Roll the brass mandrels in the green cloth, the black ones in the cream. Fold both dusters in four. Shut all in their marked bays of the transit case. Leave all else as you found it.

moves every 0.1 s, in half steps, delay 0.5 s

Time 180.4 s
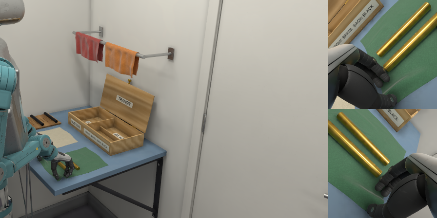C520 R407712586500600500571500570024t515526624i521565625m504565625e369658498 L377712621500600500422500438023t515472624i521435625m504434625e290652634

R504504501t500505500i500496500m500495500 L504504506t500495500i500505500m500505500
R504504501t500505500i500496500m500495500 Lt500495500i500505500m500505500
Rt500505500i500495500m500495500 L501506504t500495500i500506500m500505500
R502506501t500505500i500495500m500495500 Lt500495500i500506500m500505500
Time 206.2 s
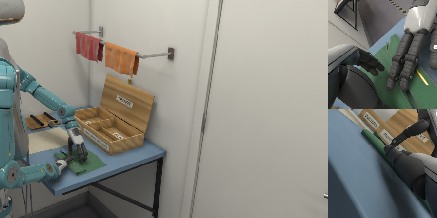C520 R403726604512590542526457586030t555603575i527643597m504654602e380659500 L413710625501600500428501569082t515502624i521405625m504405625e338635673

L500504500
Ri500495506 L500504500
Ri500495505
Ri500496505 L500504500
hold
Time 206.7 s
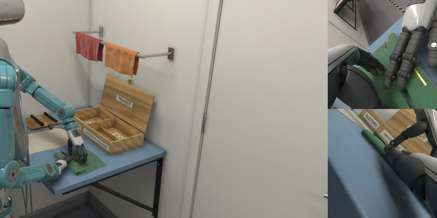C520 R403726604512590542526457586030t555603575i527643597m504654602e380659500 L413711625501600500428501569082t515502624i521405625m504405625e338636672

Ri500494506 L500504500
Ri500491509
hold
Ri501494505
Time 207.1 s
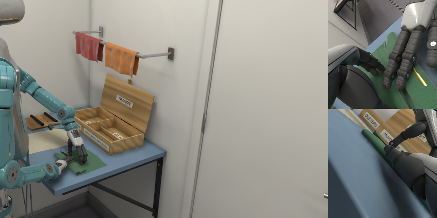C520 R403726603512590542526457586030t555603575i527644596m504654602e380659500 L413712625501600500428501569082t515502624i521405625m504405625e338636672

hold
hold
Ri501494506
R501506498 L499502502
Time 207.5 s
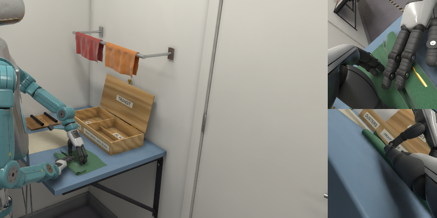C520 R403726603512590542526457586030t555603575i526644597m504654602e380659500 L413712625501600500428501569082t515502624i521405625m504405625e338636672

R504506501
R505508504 L500504500
R505508504
R507506505i500495506
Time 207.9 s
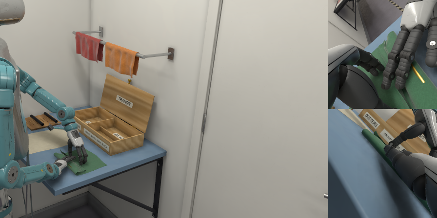C520 R403726604512590541526457586030t555603575i527643597m504654602e380659501 L413712625501600500428501569082t515502624i521405625m504405625e338636672

R507506505i499495506
R507508505 L500502500m500500501
R507508505i499497504
R509506505i499498503
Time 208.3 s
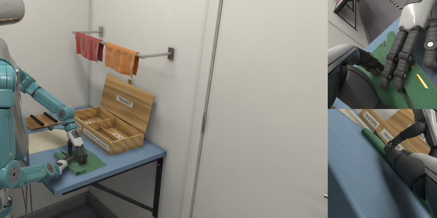C520 R404726604512590541526457586029t555603575i527642597m504654602e380659501 L413712625501600500428501569082t515502624i521405625m504405625e338636672

R509506505i500498502
R509508505
R509508505i500498503 Lm500499500
R508506507t500501500i500499502
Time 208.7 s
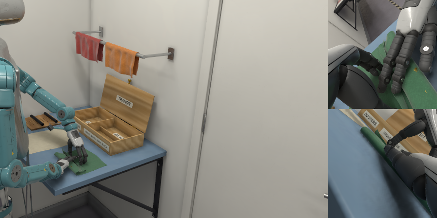C520 R405726605512590541526457586029t555603575i527641599m504654602e382659503 L413712625501600500428501569082t515502624i521405625m504405625e338636672

R508506507
R507508505i500498502
R507508505i500498502
R507508505t499499502
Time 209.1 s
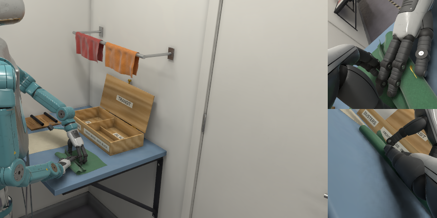C520 R407727607512590541526457587029t556604574i527642599m504654602e383659504 L413712625501600500428501569082t515502624i521405625m504405626e338636672

R505508504
Rt498500502
Rt498500502i501500499
R501510498
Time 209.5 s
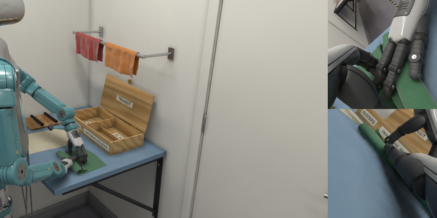C520 R408726608512590542526457586029t557604573i526643598m504654602e385659506 L413712625501600500427501569082t515502624i521405625m504405625e338636672

Rt500499502i501501498
Ri501501498
Ri501501497
Ri501501497
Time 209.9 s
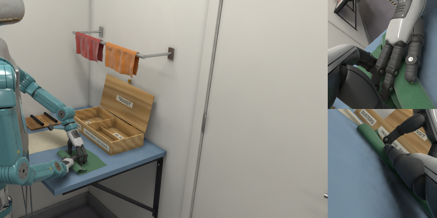C520 R409726609512590542526456586028t556604574i526641600m504654602e386659506 L413712625501600500427501569082t515502624i521405625m504405625e338636672

Ri501501496
Ri501502495
Rt499499503i501504493
Ri500502498
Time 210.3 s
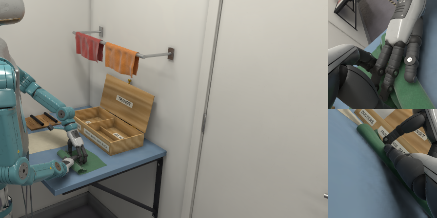C520 R409726609511590542526456586029t556604574i526641600m504654602e386659506 L413712625501600500427501569082t515502624i521405625m504405625e338636672

Ri500500502
hold
Rt499498504
Rt498498504
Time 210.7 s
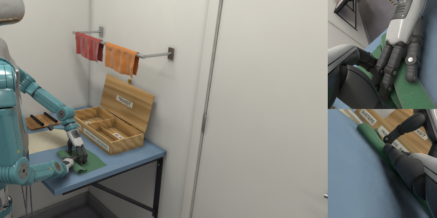C520 R409726609511590542526457586029t557604573i527642598m504654602e386659506 L413712625501600500427501569082t515502624i521405625m504405625e338636672

hold
Rt497498504
Rt498498504
Rt497498504
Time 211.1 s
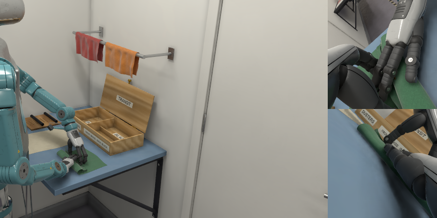C520 R409726609511590542526457586030t557604573i527644596m504654602e386659507 L413712625501600500427501569082t515502624i521405625m504405625e338636672

Lt500501500i500498500m500498500
R501504496 L500498500t500507500i500493500m500491500
R501500496494500498500t497499504 L499494502t500508500i500492500m500488500
R502494494t498499503 L501490503
